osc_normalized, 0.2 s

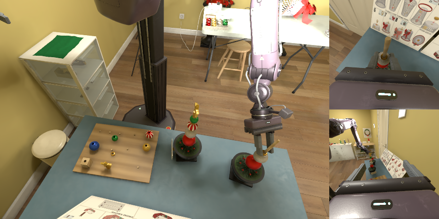R 529 -53 552, -17 98 -7, 98 17 10, 110. L 138 783 231, 42 57 -71, 80 -60 0, 32. Base. Camera 560 669 765, -49 -40 -78, -65 76 1

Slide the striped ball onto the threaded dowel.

[0.000, 0.000, 0.000, 0.000, 0.000, 0.000, -1.00, -0.070, -0.105, 0.056, -0.002, 0.001, -0.007, 0.41, 0.000, 0.000, 0.000]
